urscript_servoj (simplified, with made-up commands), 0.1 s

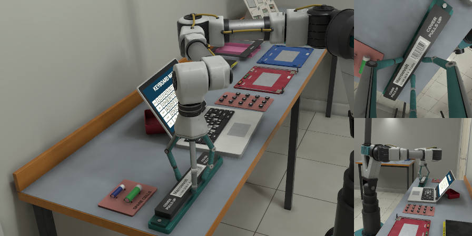R joints 95 38 -92 113 88 -88 -51, 566 -100 38, 0 0 -100, -60 80 0, 60, tips 0 -38 200, 31 18 200, -30 18 200. Torso joints 266. Base. Camera 1004 758 697, -38 -81 -44, -89 45 -5
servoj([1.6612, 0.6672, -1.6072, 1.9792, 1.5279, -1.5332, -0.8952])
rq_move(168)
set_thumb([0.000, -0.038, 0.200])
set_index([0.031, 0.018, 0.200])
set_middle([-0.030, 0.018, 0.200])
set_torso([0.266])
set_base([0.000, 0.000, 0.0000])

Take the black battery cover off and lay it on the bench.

servoj([1.6557, 0.6663, -1.6105, 1.9813, 1.5221, -1.5273, -0.8929])
rq_move(192)
set_thumb([0.000, -0.027, 0.197])
set_index([0.021, 0.012, 0.197])
set_middle([-0.020, 0.012, 0.197])
set_base([0.000, 0.000, 0.0001])
